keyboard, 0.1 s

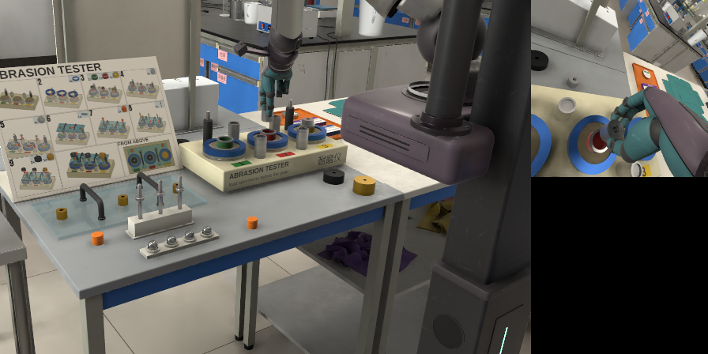R 32 426 1481, 1 100 0, -12 0 99, 22, tips 15 26 124, 25 64 126, 6 62 125, -10 42 56, -22 41 51. Base. Camera 584, 2 39 92, 100 -6 0

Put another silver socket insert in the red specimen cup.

> f1 x15
